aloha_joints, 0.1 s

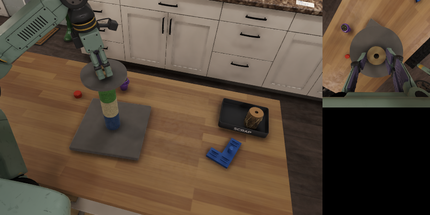R joints -46 122 57 85 56 112 -1, 656 -76 318, 8 -13 -99, -84 -54 0, 48. Torso joints 618. Base. Camera 82 -333 806, 67 7 -74, 14 -99 4
[-0.807, 2.123, 0.995, 1.484, 0.977, 1.952, -0.013, 0.40, 0.618, 0.000, 0.000, 0.000]

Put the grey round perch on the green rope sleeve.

[-0.810, 2.120, 0.995, 1.491, 0.978, 1.949, -0.015, 0.35, 0.618, 0.000, 0.000, 0.000]
